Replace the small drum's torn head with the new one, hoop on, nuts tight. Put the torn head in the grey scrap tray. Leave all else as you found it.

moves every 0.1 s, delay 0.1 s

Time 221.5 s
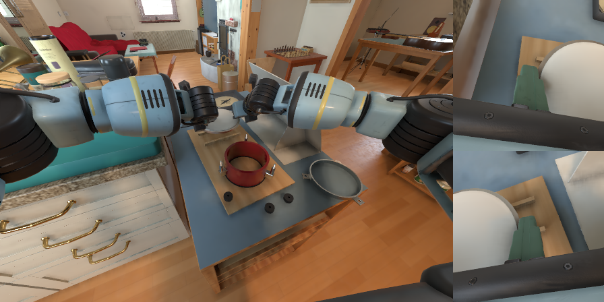C544 R510582386478567571595498532000e587538304 L468579372471567569593502536000e424528288 E492544

R509499457499507503500 L534498474501513497500
R510499455499508502500e518497492 L536500474500514498500
R509497456500508502500e516494492 L536498474500514497500
R508499457499507503500e513498493 L537498473500514497500
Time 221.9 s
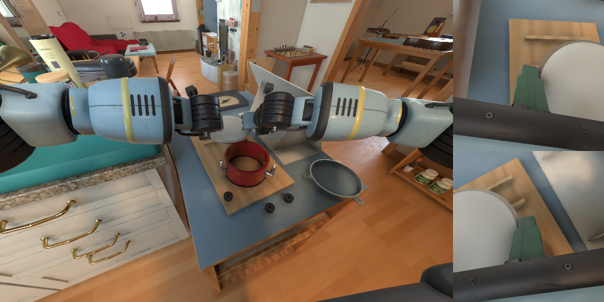C544 R521582369490567574599498516000e598537300 L477579362482567572597503522000e420525286 E492544

R508499457499507503500e513500493 L538499473500515497500
R508499457500508503500e508500495 L538500473500515496500
R506500460500507503500e506500496 L538501474500515496500
R502507468500505503500e504503498 L534508477500513496500
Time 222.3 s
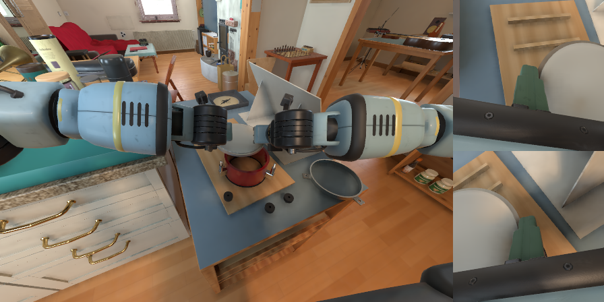C544 R530582351501567574600498500000e605536296 L486579352493567574600503507000e419523286 E492544

R497513479500502503500 L530514482500510496500
R492516488500500503500 L524518487
R488515495 L520518491499506496500
R486509499 L518511493
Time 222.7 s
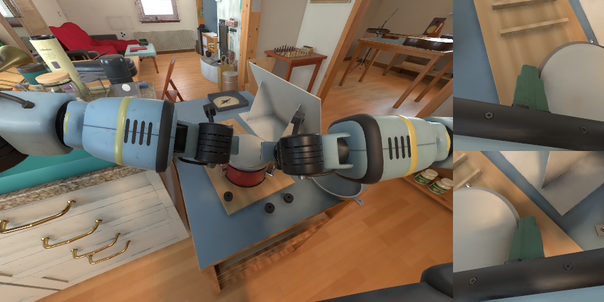C544 R536589341508567574600497491000e607540295 L491585346499567574600503498000e420527287 E492544

R486502500 L518505494
L518501494
hold
hold
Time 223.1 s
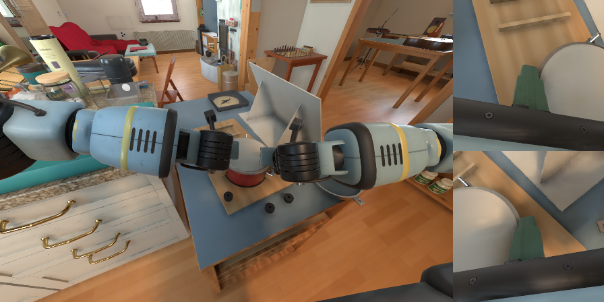C544 R536591341509567573600497491000e607541295 L492588347499567574600503498000e420528287 E492544

R488496502 L517501494
R490495504 L516503494
R492495504 L515504494
R492496503 L514504495
R492497502 L513502496
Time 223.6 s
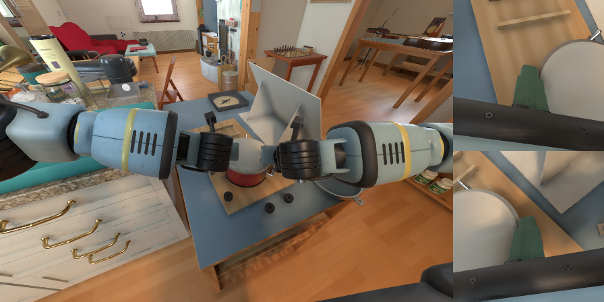C544 R537591343508567574600498491000e609540294 L492589346500567574600503497000e420529287 E492544

L512500496
hold
hold
L511500497
R490499501
